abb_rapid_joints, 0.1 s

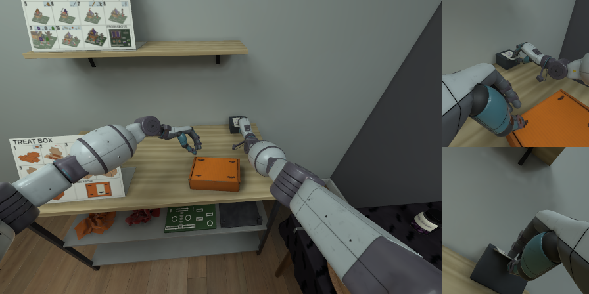R joints 69 5 -60 16 -112 -27 169, 1078 -142 80, 83 6 -55, 55 4 84, 6, tips 21 43 154, 30 68 156, 6 70 155. L joints 66 43 -63 83 90 -45 11, 774 115 147, -18 -50 -85, -91 40 -4, 16, tips 22 -40 153, 30 -76 155, 6 -76 155. Torso joints 556. Base. Camera 129 -1 705, 76 -1 -65, -1 -100 0
T_ROB_R: MoveAbsJ [68.6,4.9,-60.5,16.1,-111.6,-27.1,168.9], vmax, fine, tool0;
T_ROB_R: g_MoveTo 5.7;
T_ROB_R: Set_thumb [21.2,43.4,154.0];
T_ROB_R: Set_index [29.6,68.5,155.8];
T_ROB_R: Set_middle [5.8,70.4,154.8];
T_ROB_L: MoveAbsJ [66.0,42.6,-62.7,83.2,89.8,-45.5,11.2], vmax, fine, tool0;
T_ROB_L: g_MoveTo 16.0;
T_ROB_L: Set_thumb [21.8,-40.0,153.5];
T_ROB_L: Set_index [29.7,-76.2,154.9];
T_ROB_L: Set_middle [5.6,-76.5,154.8];
Set_torso [555.9];
Set_base [0.0,0.0,0.0];

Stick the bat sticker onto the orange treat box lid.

T_ROB_R: MoveAbsJ [69.1,4.4,-61.1,14.8,-112.1,-27.3,170.2], vmax, fine, tool0;
T_ROB_R: g_MoveTo 0.0;
T_ROB_R: Set_thumb [22.2,50.4,152.0];
T_ROB_R: Set_index [29.6,61.5,153.8];
T_ROB_R: Set_middle [5.8,67.3,154.1];
T_ROB_L: MoveAbsJ [66.1,42.6,-62.6,83.2,89.8,-45.5,11.2], vmax, fine, tool0;
T_ROB_L: g_MoveTo 16.1;
T_ROB_L: Set_thumb [21.8,-39.7,153.6];
T_ROB_L: Set_index [29.7,-76.1,154.9];
T_ROB_L: Set_middle [5.6,-76.2,154.4];
Set_base [0.1,0.0,0.0];
